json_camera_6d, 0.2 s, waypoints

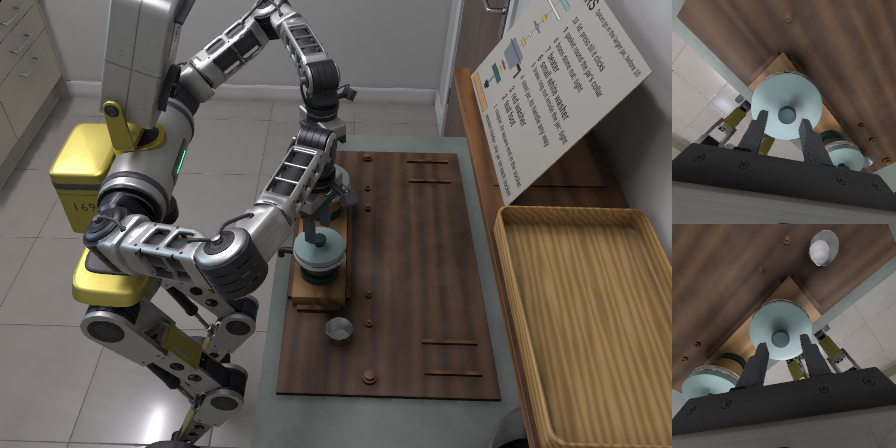R -36 10 1208, -1 71 70, -52 59 -61, 44. L -29 -141 1343, -1 71 70, 56 58 -59, 44. Base. Camera 1880, 1 -71 -70
{"right": {"position": [-0.036, 0.010, 1.208], "rotation": [0.851, 0.371, -0.371, -0.525, 0.594, -0.609], "gripper": 0.044}, "left": {"position": [-0.029, -0.141, 1.343], "rotation": [0.831, -0.387, 0.399, 0.556, 0.585, -0.591], "gripper": 0.044}, "base": [0.000, 0.000, 0.000]}

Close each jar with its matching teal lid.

{"right": {"position": [-0.051, 0.016, 1.165], "rotation": [0.851, 0.373, -0.370, -0.525, 0.594, -0.610], "gripper": 0.044}, "left": {"position": [-0.042, -0.183, 1.355], "rotation": [0.832, -0.384, 0.400, 0.554, 0.588, -0.589], "gripper": 0.064}, "base": [-0.001, 0.000, 0.000]}
